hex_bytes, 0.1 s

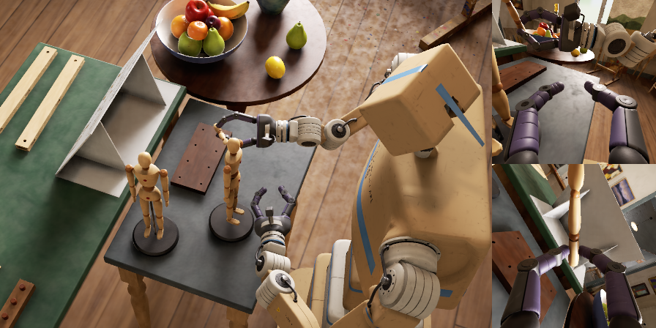R -19 1555 1187, -100 4 4, -1 -83 55, 10, tips 0 -14 145, 0 12 146. L 118 1605 1025, 2 11 99, 98 -20 0, 29, tips 0 23 146, 0 -23 147. Base. Camera 2464, 2 82 57, 100 -3 0

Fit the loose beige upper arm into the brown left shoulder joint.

8AE84879A7CB8A2609FFF800800800800800800800800800800800800C3C800800800800800800800800800
